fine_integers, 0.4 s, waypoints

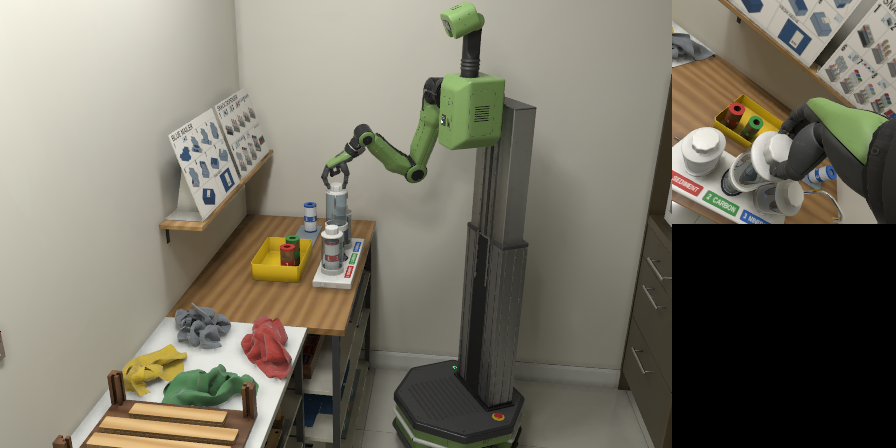R 448 -254 332, 0 0 -100, 91 -42 1, 40, tips 15 17 124, 24 72 125, 6 72 125, -10 43 56. Base. Camera 1221 2078 1141, -29 -88 -37, -95 32 -1
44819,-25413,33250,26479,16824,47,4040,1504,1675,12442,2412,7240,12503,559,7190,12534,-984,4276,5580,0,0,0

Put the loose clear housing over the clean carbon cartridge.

44729,-25353,25421,25894,17779,-43,2541,1817,5253,11381,2173,5383,12003,532,5418,11909,-982,4280,5574,11,0,5
